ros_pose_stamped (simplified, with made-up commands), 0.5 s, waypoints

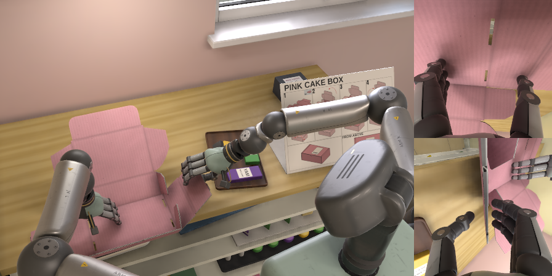R 616 35 951, 37 60 -71, 6 74 67, 32, tips 0 -25 145, 23 24 146, 0 24 147, -23 24 147. L 646 347 880, 22 -6 -97, 12 99 -3, 126, tips 0 76 145, 23 -74 146, 0 -74 146, -23 -74 146. Base. Camera -191 449 1920, 65 -37 -67, -47 -88 3
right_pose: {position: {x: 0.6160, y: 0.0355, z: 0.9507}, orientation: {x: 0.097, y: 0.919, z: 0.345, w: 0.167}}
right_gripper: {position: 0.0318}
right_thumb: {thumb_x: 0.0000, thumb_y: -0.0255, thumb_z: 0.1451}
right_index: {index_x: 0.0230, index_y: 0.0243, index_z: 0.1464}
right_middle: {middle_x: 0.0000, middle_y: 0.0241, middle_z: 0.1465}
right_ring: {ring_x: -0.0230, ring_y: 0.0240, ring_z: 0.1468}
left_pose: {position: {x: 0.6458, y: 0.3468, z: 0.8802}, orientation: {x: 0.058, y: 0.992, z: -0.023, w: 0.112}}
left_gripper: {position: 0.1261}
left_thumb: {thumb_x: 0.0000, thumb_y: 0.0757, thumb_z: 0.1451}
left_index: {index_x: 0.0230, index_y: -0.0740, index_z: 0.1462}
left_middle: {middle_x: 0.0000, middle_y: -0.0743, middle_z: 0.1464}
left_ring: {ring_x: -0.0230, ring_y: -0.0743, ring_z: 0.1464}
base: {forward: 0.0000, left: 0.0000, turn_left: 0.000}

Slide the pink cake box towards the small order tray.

right_pose: {position: {x: 0.6170, y: 0.0372, z: 0.9507}, orientation: {x: 0.097, y: 0.919, z: 0.345, w: 0.166}}
right_gripper: {position: 0.0140}
right_thumb: {thumb_x: 0.0000, thumb_y: -0.0161, thumb_z: 0.1450}
right_index: {index_x: 0.0230, index_y: 0.0146, index_z: 0.1464}
right_middle: {middle_x: 0.0000, middle_y: 0.0145, middle_z: 0.1466}
right_ring: {ring_x: -0.0230, ring_y: 0.0144, ring_z: 0.1468}
left_pose: {position: {x: 0.6443, y: 0.3491, z: 0.8679}, orientation: {x: 0.061, y: 0.992, z: -0.019, w: 0.111}}
left_gripper: {position: 0.1173}
left_thumb: {thumb_x: 0.0000, thumb_y: 0.0717, thumb_z: 0.1470}
left_index: {index_x: 0.0230, index_y: -0.0622, index_z: 0.1498}
left_middle: {middle_x: 0.0000, middle_y: -0.0742, middle_z: 0.1465}
left_ring: {ring_x: -0.0230, ring_y: -0.0742, ring_z: 0.1465}
base: {forward: 0.0000, left: 0.0000, turn_left: -0.001}
